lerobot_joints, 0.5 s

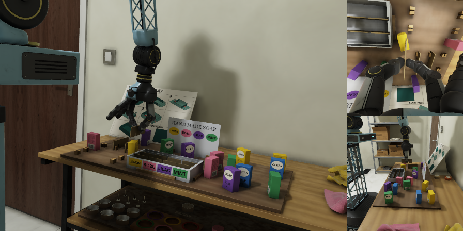R joints 3 42 3 123 6 16 -103, 588 20 918, 0 7 -100, -13 99 7, 0, tips 0 -13 176, 30 125 157, 0 9 176, -30 125 157. Torso joints 642. Base. Camera -335 -731 1155, 83 53 -15, 55 -83 8
{"j1.pos": 2.7, "j2.pos": 41.6, "j3.pos": 3.3, "j4.pos": 122.9, "j5.pos": 5.9, "j6.pos": 15.9, "j7.pos": -103.5, "grip.pos": 0, "thumb_x.pos": 0.0, "thumb_y.pos": -12.5, "thumb_z.pos": 176.3, "index_x.pos": 30.3, "index_y.pos": 124.9, "index_z.pos": 156.7, "middle_x.pos": 0.0, "middle_y.pos": 9.3, "middle_z.pos": 175.6, "ring_x.pos": -30.3, "ring_y.pos": 124.9, "ring_z.pos": 156.6, "t1.pos": 641.8, "forward.pos": 0.0, "left.pos": 0.0, "turn_left.pos": 0.0}

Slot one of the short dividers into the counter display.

{"j1.pos": 20.0, "j2.pos": 42.9, "j3.pos": 4.3, "j4.pos": 123.7, "j5.pos": 1.7, "j6.pos": 15.1, "j7.pos": -115.6, "grip.pos": 0, "thumb_x.pos": 0.0, "thumb_y.pos": -8.9, "thumb_z.pos": 175.4, "index_x.pos": 30.3, "index_y.pos": 125.7, "index_z.pos": 156.7, "middle_x.pos": 0.0, "middle_y.pos": 4.0, "middle_z.pos": 173.3, "ring_x.pos": -30.3, "ring_y.pos": 125.1, "ring_z.pos": 156.8, "t1.pos": 641.1, "forward.pos": 0.0, "left.pos": 0.0, "turn_left.pos": 0.0}
